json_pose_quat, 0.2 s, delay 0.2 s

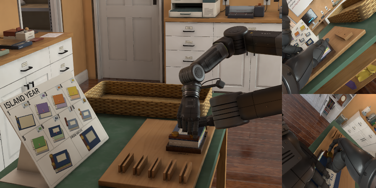R 437 -84 69, 0 0 -100, 3 100 0, 8, tips 11 30 106, 21 64 109, 6 44 64, -10 41 57, -21 40 52. L 376 -179 22, 27 -10 -96, -90 33 -29, 30, tips 55 -104 75, 27 -143 96, 4 -153 102, -17 -145 97, -40 -123 85. Base. Camera 390 1337 667, 15 -94 -29, -99 -15 -3
{"right": {"position": [0.437, -0.084, 0.069], "rotation": [0.000, 0.014, 1.000, 0.002], "gripper": 0.008, "thumb": [0.011, 0.030, 0.106], "index": [0.021, 0.064, 0.109], "middle": [0.006, 0.044, 0.064], "ring": [-0.010, 0.041, 0.057], "little": [-0.021, 0.040, 0.052]}, "left": {"position": [0.376, -0.179, 0.022], "rotation": [0.084, -0.569, 0.810, -0.118], "gripper": 0.030, "thumb": [0.055, -0.104, 0.075], "index": [0.027, -0.143, 0.096], "middle": [0.004, -0.153, 0.102], "ring": [-0.017, -0.145, 0.097], "little": [-0.040, -0.123, 0.085]}, "base": [0.000, 0.000, 0.000]}

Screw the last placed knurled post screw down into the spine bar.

{"right": {"position": [0.439, -0.084, 0.068], "rotation": [0.000, 0.004, 1.000, 0.003], "gripper": 0.000, "thumb": [0.015, 0.036, 0.104], "index": [0.020, 0.058, 0.105], "middle": [0.006, 0.044, 0.063], "ring": [-0.010, 0.042, 0.056], "little": [-0.021, 0.041, 0.051]}, "left": {"position": [0.376, -0.179, 0.020], "rotation": [0.080, -0.569, 0.811, -0.113], "gripper": 0.027, "thumb": [0.056, -0.104, 0.075], "index": [0.027, -0.144, 0.097], "middle": [0.004, -0.148, 0.108]}}
